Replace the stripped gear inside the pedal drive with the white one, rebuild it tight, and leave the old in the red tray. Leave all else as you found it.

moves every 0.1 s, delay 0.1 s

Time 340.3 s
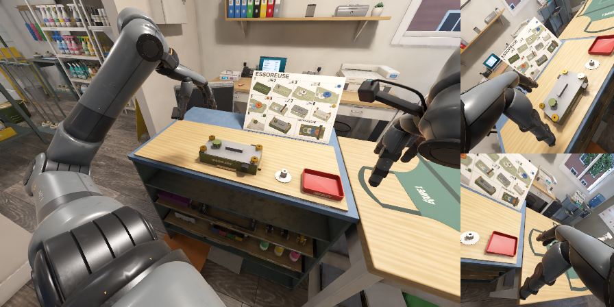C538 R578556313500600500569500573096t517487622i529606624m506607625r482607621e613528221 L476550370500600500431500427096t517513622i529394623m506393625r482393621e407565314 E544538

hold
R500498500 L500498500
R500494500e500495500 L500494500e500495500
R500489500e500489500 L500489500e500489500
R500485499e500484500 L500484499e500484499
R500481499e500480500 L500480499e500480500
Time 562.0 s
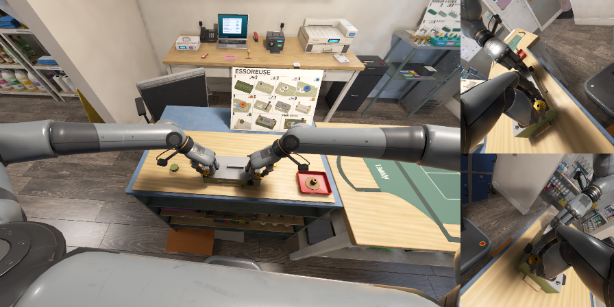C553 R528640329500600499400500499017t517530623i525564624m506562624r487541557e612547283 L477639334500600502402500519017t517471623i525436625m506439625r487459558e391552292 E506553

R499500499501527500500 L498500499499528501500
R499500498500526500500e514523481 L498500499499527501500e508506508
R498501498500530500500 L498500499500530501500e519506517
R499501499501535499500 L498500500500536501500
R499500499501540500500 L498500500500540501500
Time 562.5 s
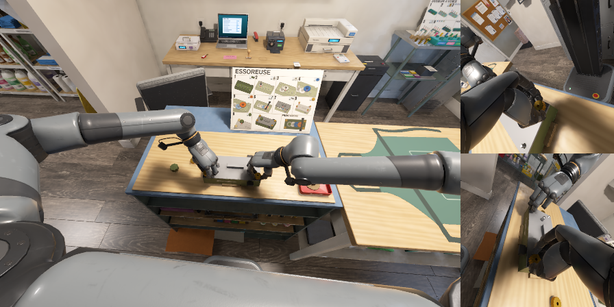C553 R528640328500600498414500551017t516529623i525563624m506562624r487542557e618553274 L478639334501600501426500568017t517472623i525437625m506439625r487458557e399557300 E506553

R499500499501544500500 L498500501500543501500e531505521
R498501500501546499500 L498500501500545501500
R498501500501546499500 L498500501500546501500
R498500500501546499500 L498500501500546501500e526500513
R498500500501546499500 L499500502501545501500
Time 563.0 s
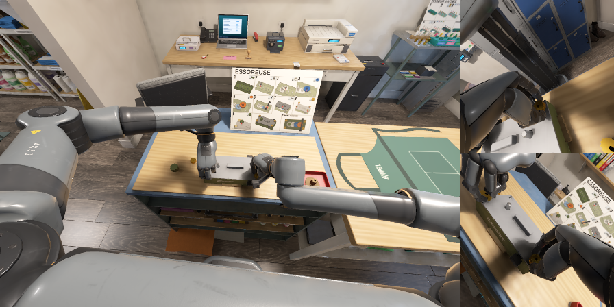C553 R527640329499600499479501598017t516530623i525564624m506563624r487542557e615576268 L477639334501600500501500600017t517472623i525437625m506439625r487458557e415561310 E506553

R499500501500541499500e470531514 L499500502501539501500
R499500501500533499500e474518516 L499500501500532500500
R499500501500520498500 L499500501500520500500
R499500501500508498500
R499500500500502499500 L499500501501501500500
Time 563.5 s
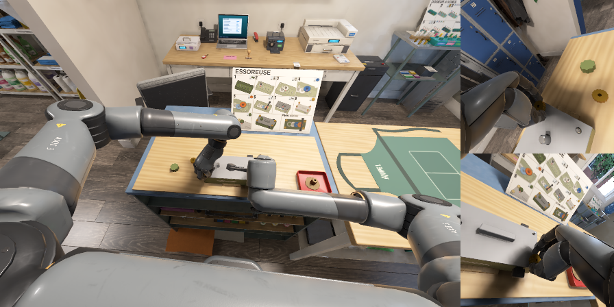C553 R527640329499600500543500590017t516530623i525564624m506563624r487542557e603589274 L478639334500600499562500579017t516472623i525437625m506439625r487458557e424560314 E506553

hold
L499500500500500500500
hold
hold
hold
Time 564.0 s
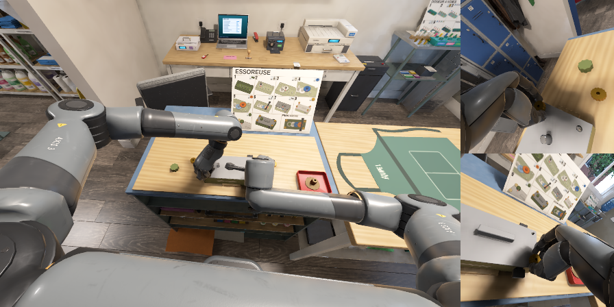C553 R527640329500600500545500589017t516530623i525564624m506563624r487542557e602590274 L478639334500600500563501577017t516472623i525437625m506440625r487458557e424560314 E506553

hold
R499500501t502507498i500497499m500496498 L499500501t501492498i500504499m500504498
Rt500501500i500499500m500499500 L499500502501498500500t500501500i500501500m500501500
R500500501500499500500t500499500i500501500m500501500 Li500499500m500499500
R500500501500497500500t500499500i500502500m500502500 L499500501500496499500t500502500i500498500m500499500
R499500500500487500500t500498500i500503500m500503500 L499500501500486499500t500502500i500498500m500498500
R499500500500475500500t500498500i500503500m500503500 L500500501501474500500t500502500i500497500m500498500
R500500499500462500500t500494500i500505500m500507500r500499504e529470489 L501500501501461500500t501506500i501493500m500490499r500501504
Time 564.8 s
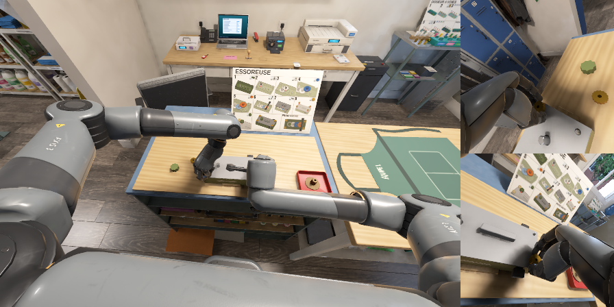C553 R527640329500600500536500593022t516527624i525566624m506565625r487542557e604588274 L478639334500600500556500583022t516475624i525435625m506437625r487458557e423560314 E506553

R501500498500453500500t500495500m500505500r500499505 L501501501500451499500t501503500m500490499r500501505
R502500497499449500500r500499505 L499501501500447499500m500491499r500500506e471499486
R501500498499448501500r500500506 L499500499500447499500m500498500r500501506
R501500499499449501500r500500505e513454503 L500499499500449499500t500499500m500502500r500501505
R501499500500452501500i500501501r500500504 L499499499500451499500
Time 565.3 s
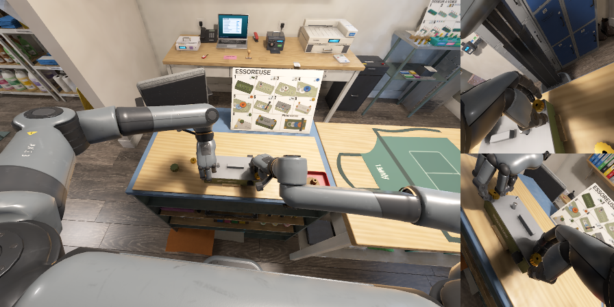C553 R528640328500600499453501588032t516522624i526571624m506571625r487541563e618569268 L477639335499600501473499596035t517479624i526428625m506426625r487459563e410560308 E506553

R501498502500460501500 L500499499499458499500
R500498502499469501500 L501500498499467499500e478491483
R500499502499473501500 L501500498500472499500
R501500502500475500500e484472521 L502499499500474499500e490495490
R501499501500475499500e488490515 L501499499500475499500e493497492
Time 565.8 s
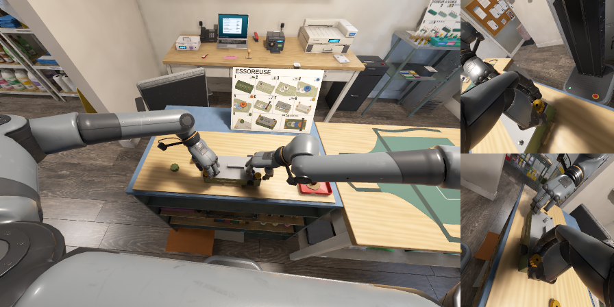C553 R528640328500600500406500535033t516522624i526572625m506571625r487541566e616546278 L477639334499600501416499554033t517478624i526428625m506429625r487460566e397556298 E506553

R500499499499472499500e494510509 L500500499501471499500
R500499499499465500500 L499500499501464500500
R500499499499461501500 L500500499501462500500
R499499499499462500500 L501500499500464499500e485501479
R499500500499465499500 L501500499500466499500
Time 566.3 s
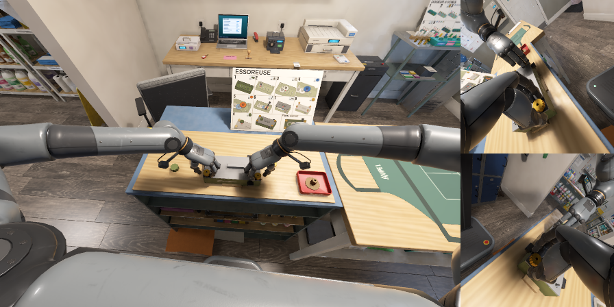C553 R529640329500600501403500477033t516522624i526572625m506571625r487541566e610551285 L477639334498600501400498497033t517478624i526428625m506429625r487460566e389551289 E506553

R499500501499466499500 L501500499501466500500e488523477
R500500501499464500500 L502500498501464500500
R500499501499460500500 L501500499501460500500
R500500501500456499500e467505521 L501499500502456500500
R500500501500452499500 L501500500502451500500
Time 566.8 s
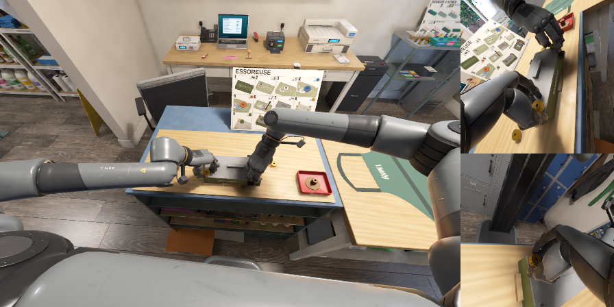C553 R529640329499600500441499419033t516522624i526572625m506571625r487541566e598557295 L477639334498600500426498433033t517478624i526428625m506429625r487460566e384564278 E506553

R499500501500449498500e463497519 L501500501501448500500e518548498
R499500501500448498500e464493517 L500500501501447500500
R500500501500450499500 L500499501501449501500
R500500500501457499500e480494508 L501499502501457501500
R501500499501468499500 L501500501501468501500
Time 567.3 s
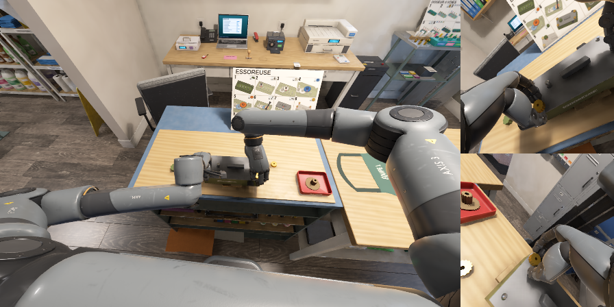C553 R529640330499600499531499405033t516522624i526572625m506571625r487541566e581556304 L478639334500600500512500401033t517478624i526428625m506429625r487460566e395589277 E506553

R500499499500483499500 L500500500500483501500
R500499500
L500500500500499501500
hold
L500500500
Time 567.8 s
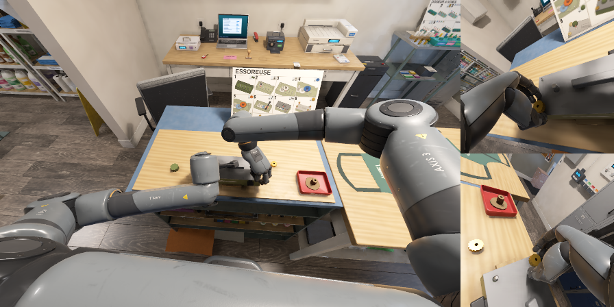C553 R529640330500600500558500419033t516522624i526572625m506571625r487541566e577554305 L478639334499600501541501409033t517478624i526428625m506429625r487460566e403596279 E506553

Rt501504500i500495500m500496500 Lt500497500i500504500m500503500
R500500499t501505500i499493500m500495500 L499500501t500495500i499506500m500505500
R500501499t500505500m500495500 Li499506500m500505500
R501501499501501500500t500504500i499493500m500495500 L499500500500501500500t500496500i499506500m500505500
Rt500504500i499493500m500495500 Lt500499500i499506500m500505500
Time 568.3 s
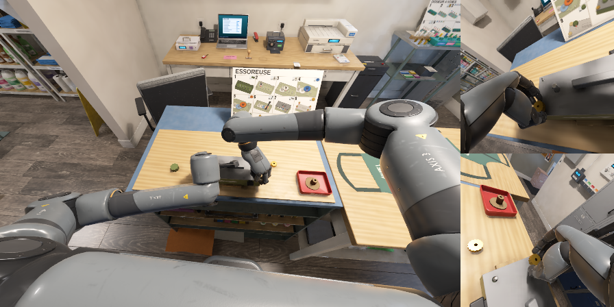C553 R529640329500600500558500418024t517526624i525566625m506567625r487541566e577554305 L477639334499600501541501409025t517474624i525433625m506433625r487460566e403596279 E506553

Rt500499500i499493500m500495500 Lt500501500i499506500m500505500
Ri500498499m500495500 L500500500500501500500i500502499m500505500
R499500500500501500500t500503500i500495499m500499500 Lt500495499i500504498m500501499
R499500501500504500500t501512497i499493497m500497498r500500499 L500500499499503500500t501487497i499507498m500504498r500500498
R499500501500513500500t502519495i499489496m500494496r500500497 L500500499500513500500t501480494i499511497m500506496r500500497e489488499
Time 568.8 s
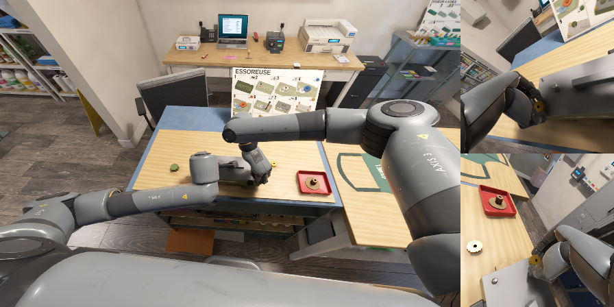C553 R529640329500600500557500418020t516526624i525562625m506562625r487541566e578554305 L477639334499600501540501408021t517475624i525437625m506438625r487460566e403596278 E506553

R500500500500524500500t502521493i499486495m500491495 L500500499500524500500t501486497i499509498m500506498
R500499500500535500500t503520494r500500497 L500500499500535500500t501486496i499509497m500506498r500500497
R500499500500543501500t503517495i499488496m500493497r500500497e520501492 L500500499500544500500t501484496i499510497m500506498r500500497e467459493
R500499500500546501500t503513497i499490497m500494498 L499500498500547500500t501482495i499511496m500507497
R500499500500547500500t503516496i499489497m500493498r500500497 L499500498499548500500t501481494r500500497
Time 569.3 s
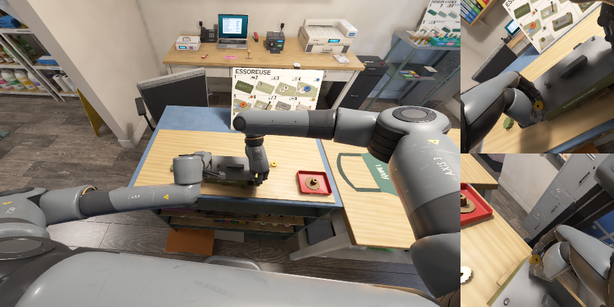C553 R529640329501600500508500400017t516529623i525562625m506562624r487541563e584556303 L477639334498600501488501401017t517472623i525438625m506438624r487460562e391583276 E506553

R500499500500547500500t503518495i499488496m500492497r500500497e532497483 L499500498499548499500i499512496m500508496
R500500500501546501500t503519494i499486496m500491496 L499500499499546499500r500499497
R500499500501542501500r500501497e531493480 L499500499499542499500
R501499499500539501500 L498500500499539499500
R500500500500536501500e523491482 L498500500500536500500t502483495r500499499
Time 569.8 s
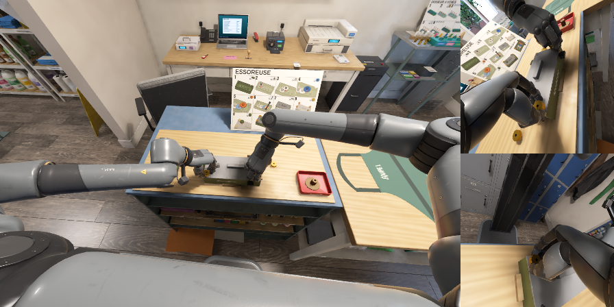C553 R528641329501600500429501430017t516529623i525562626m506562624r487541559e600555294 L477640334498600501416499446017t517471623i525437625m506437624r487459558e384560280 E506553

R500500500501534500500 L498500500500534500500
R500500499501535500500r500501499 L498500501499535501500
R501500500501537500500e516481485 L498500500499537501500t501483495i499513496r500499499
R501500500501535500500 L499499500499536500500
R501500500501530500500 L499499500499531500500
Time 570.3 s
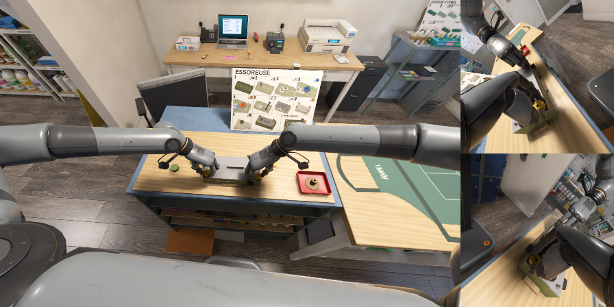C553 R528641329501600499400501492016t516529623i525562626m506562624r486542556e610548285 L477639334499600501401499512017t518470623i525437625m506437624r487458557e390552291 E506553

R501500499500526500500 L499500500499526500500
R500500498500524500500e513512485 L499500500500525500500
R500500498501524500500 L499499500500526501500
R500500499501528500500 L499499500500529501500
R500501499501536500500 L499500501500536501500t501485495i499512496m500508497
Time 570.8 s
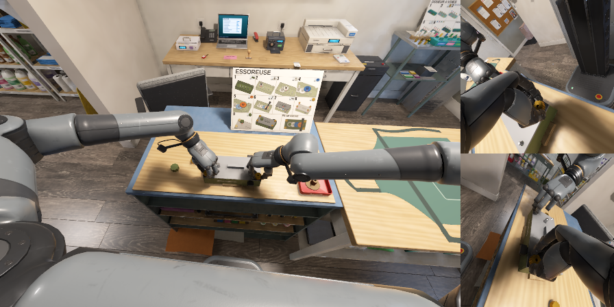C553 R528640329500600499409501542017t516529623i525562626m506562624r486543556e616549277 L477639334500600501420500561017t517470623i525437625m506437624r486457556e398557299 E506553

R500500499501543499500 L499500501500542501500t500489497i499510497m500506498e530507522
R500500499501546499500 L499499501500545501500t501487497i499511497m500507498
R500500500501547500500 L499500501500547501500t500489497i499510497m500506498e531502519
R500500499501548500500t506519494 L499500501500547501500
R500500499501545499500 L499500501500544501500t500487497
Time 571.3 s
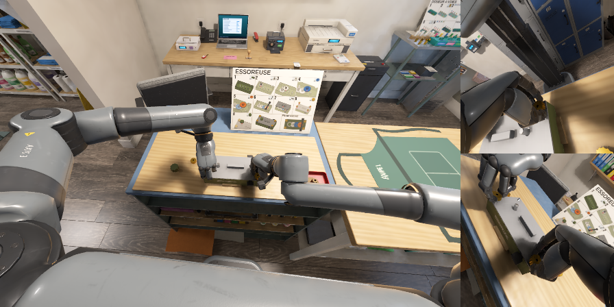C553 R527640329499600498466501594017t514529623i525561626m506563624r486543556e617571269 L477639334501600500488500599017t518471623i525438625m506438624r486457556e413560309 E506553

R500500500501538498500 L500500500500537500500t500485495i499510496m500507497e519498509
R501500500500527498500 L500499499500526500500t499483495i499511496
R503499499500514499500 L501499499500513500500t499482494m500509496
Ri499491496m500488495 Li499507498
Lt498483494
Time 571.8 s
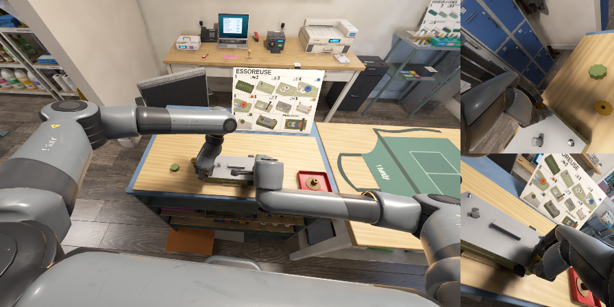C553 R527640329498600499524501597014t518530623i524557625m506564625r486543556e608585272 L478639334501600500545500589015t519471623i525441624m506437624r486457556e423560313 E506553

hold
L502499498500503500500
Rt501517495i499492497m500487495 L502499498500511500500
L502499498501518500500
L503499498501521500500
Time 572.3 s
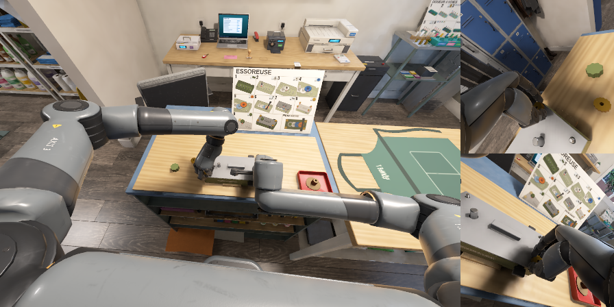C553 R527640329498600499525501597014t519530623i524557624m506564625r486543556e608586272 L478639334500600500551500586015t519470623i525441624m506438624r486457556e423560313 E506553

R504499498 L502499498500518501500t495483495
L502499498500510500500
hold
Rt500517495i499493498 L502499497500501500500
hold
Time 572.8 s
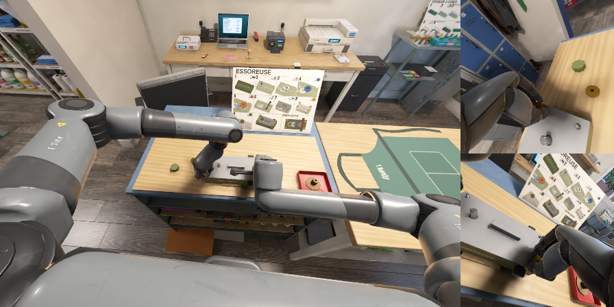C553 R527640329498600499525501597014t518530623i524557624m506564625r486543556e608586272 L478639334500600500570500572014t521470623i525441624m506438624r486457556e425559314 E506553

R501499499500500500500 Lt493483494
hold
R502499498
hold
R501499499500500500500 Lt492484494
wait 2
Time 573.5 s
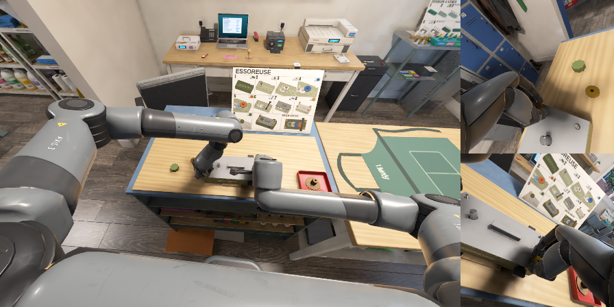C553 R527640329498600499525501597014t517530623i524556624m506564625r486543556e607586272 L477639334500600500570500572014t520470623i525441624m506437624r486457556e425559314 E506553

hold
R503500498500499499500t500514495i500496498m500489495 Lt495488496i500503499m500509497
R504500497t500505499i500499500m500496499 Lt498495499i500501500m500504499
R504499497500500499500t500499500i500501500m500501500 Lt501500500i500499500m500499500
R504498498t500499500i500501500m500501500 L503498497t500501500i500498500
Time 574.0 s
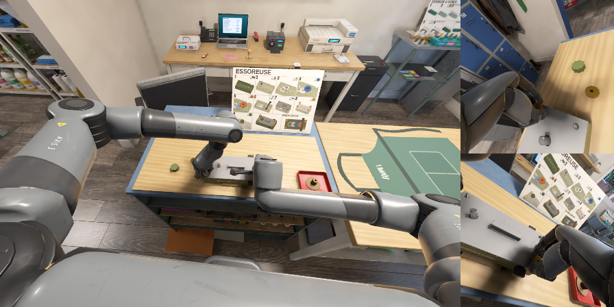C553 R527640329499600499524501597014t517530623i524557624m506564625r486543556e607586272 L477639334500600500570500572014t518470623i524443624m506436625r486457556e425559314 E506553

R503492498t500498500i500501500m500501500 L503489497t500502500i500497500m500498500e500489502
R504484499501499500500t500498500i500501500m500502500 L502480498500498500500t499502500i500497500m500498500e500480503
R505477502501493500500t500495500i500504499m500505500r500500501 L497475503500488500500t499504500i501494500m500495500r500500501e493479500
R507477506500485500500t500492500i501513499m500508499r500499505 L492477509500475500500t499506500i501489501m500494500r500501505
R510486513499474499500t499494500m500505499 L488488515500464500500t498506500i501489501m500495500
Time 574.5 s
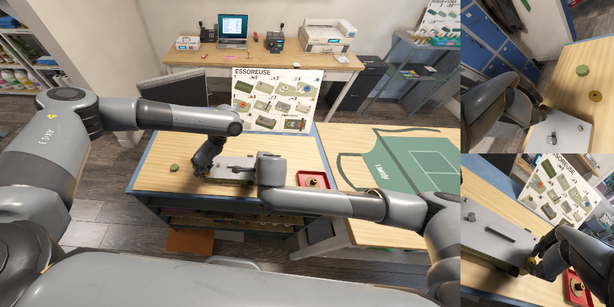C553 R528634330499600500520500598021t517527623i525560625m506568625r486543556e609582273 L477631335500600500565500576021t519473623i525439624m506433625r486457557e423553315 E506553

R514497518499464499500r500499505e526463485 L486500518500457500500m500497500r500501505
R518506519499460500500r500499505e523463484 L486507519500454500500r500501505
R519509518500460501500r500499505e516466490 L487508518500454500500r500501505
R518510517500461501500r500499504 L486509517500455499500
R517509517500462501500 L485510517500457499500
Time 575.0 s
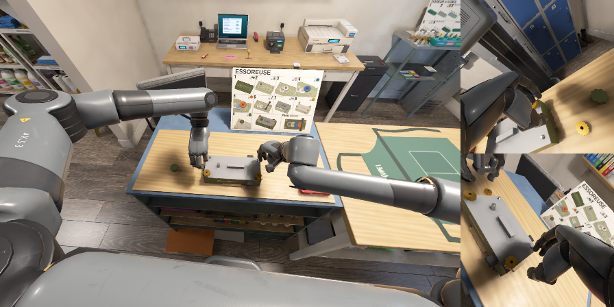C553 R536633338501600499457502590036t517521623i526573624m506573624r487541564e620565267 L470631344499600500490500600034t517479623i526428625m506428625r487459565e414553311 E506553

R515509516500467501500e496467516 L486509515500461500500
R513508515500472501500 L489508513501467500500
R513507514500474500500 L491508512501470499500
R513507513500473500500e490502515 L491508511501469499500
R512507512499472500500e489522513 L490507512501468500500
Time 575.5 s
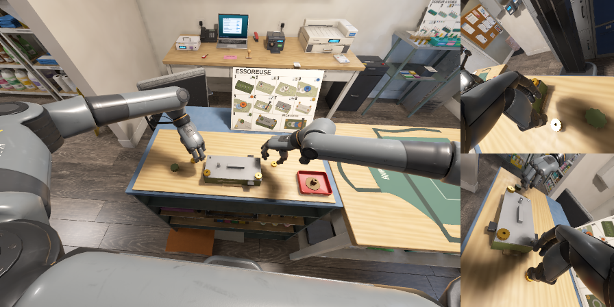C553 R545638347501600500413501550036t517520623i526573624m506573624r487540566e618550275 L463636352500600500427500569035t517479623i526428625m506428625r487459566e404555304 E506553

R511508511499472500500e488527512 L490508512500468500500
R511509511500474500500 L491511511500470499500
R509508509500478500500 L492511509501475499500
R505505505500488500500 L495506505501486500500
hold
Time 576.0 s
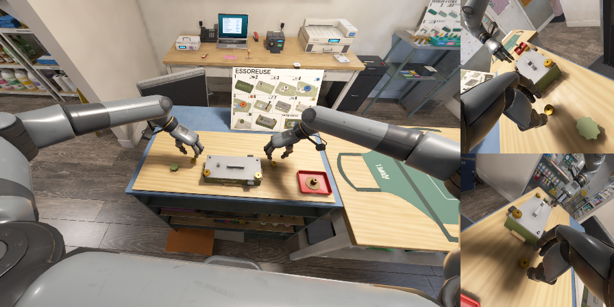C553 R551642353500600500400500503036t517520623i526573624m506573624r487540566e611561282 L458640358500600500402500518035t517479623i526428625m506428625r487459566e396554297 E506553

R501500499500500500500
L500500499500500500500
R500500500
hold
hold
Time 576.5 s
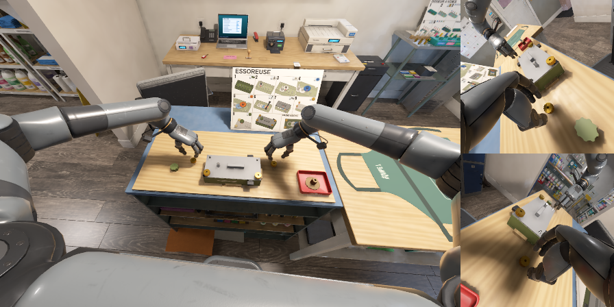C553 R551642354500600500400500500036t517520623i526573624m506573624r487540566e610562283 L458641359500600500401500514035t517479623i526428625m506428625r487459566e395554297 E506553

R499501499 L501501499
R499504497 L502504498
R498512495 L502511496
R497520494 L502520495
R497522495 L502522496e505507504
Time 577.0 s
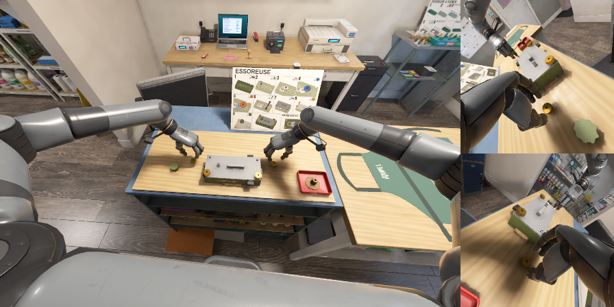C553 R551645353500600500400500500036t517520623i526573624m506573624r487540566e610563282 L458643358500600500401500514035t517479623i526428625m506428625r487459566e396555297 E506553

R498518498 L501518498e505506504
R500511499 L501510499
hold
R500500500 L500500499
hold
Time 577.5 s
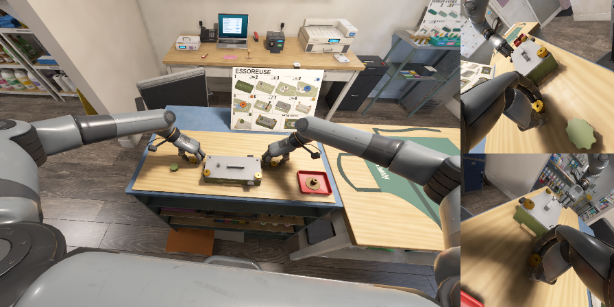C553 R550653351500600500400500500036t517520623i526573624m506573624r487540566e609567282 L459651357500600500401500514035t517479623i526428625m506428625r487459566e397559298 E506553

Ri500501500 Li500501500m500501500
Rt500505500i500496500m500495500 Lt500496500i499505500m500505500
R500499500
Li499505500m500505500
Rt500504500i500496500m500495500 Lt500497500i499506500m500505500
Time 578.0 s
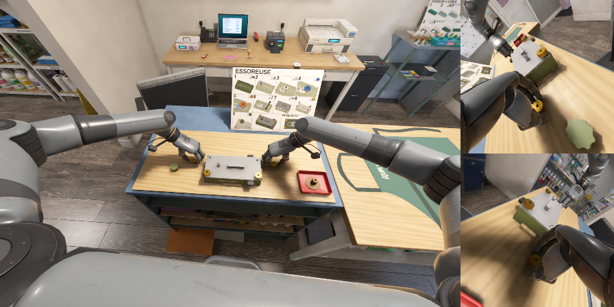C553 R550653351500600500400500500030t517524623i526570624m506569624r487540566e609567282 L459651357500600500401500514028t517476623i525432625m506431625r487459566e397559298 E506553

Rt500503500 L501500500t500497500i499506500m500505500
Rt500503500i500497500m500495500 Lt500497500i499506500m500505500
Rt500504500i500496500m500495500 L500500500t500497501i499506500m500505500
Rt500501500m500495500 Lt499500500i500502499m500501499
Rt500499500i500496500m500501500 Lt500493498i500504498m500503498r500500499
